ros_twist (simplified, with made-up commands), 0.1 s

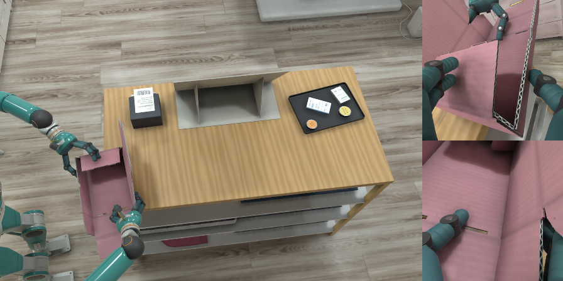R 542 -79 846, -4 85 -53, 95 20 25, 60, tips 0 -38 146, 12 40 147, -12 38 147. L 434 80 893, 49 -80 -34, -79 -25 -56, 86, tips 0 52 145, 12 -49 147, -12 -54 146. Base. Camera 697 -610 2203, 14 45 -88, 96 -27 1

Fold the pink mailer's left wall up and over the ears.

right_twist: {linear: {x: 0.000, y: 0.000, z: 0.000}, angular: {x: 0.00, y: 0.00, z: 0.00}}
right_gripper: {position: 0.058}
right_thumb: {thumb_x: 0.000, thumb_y: 0.000, thumb_z: 0.000}
right_index: {index_x: 0.000, index_y: 0.000, index_z: 0.000}
right_middle: {middle_x: 0.000, middle_y: 0.000, middle_z: 0.000}
left_twist: {linear: {x: -0.039, y: 0.028, z: -0.023}, angular: {x: 0.55, y: -0.12, z: -0.60}}
left_gripper: {position: 0.070}
left_thumb: {thumb_x: 0.000, thumb_y: 0.000, thumb_z: 0.000}
left_index: {index_x: 0.000, index_y: 0.000, index_z: 0.000}
left_middle: {middle_x: 0.000, middle_y: 0.015, middle_z: 0.003}
cmd_vel: {linear: {x: 0.000, y: 0.000}, angular: {z: 0.00}}
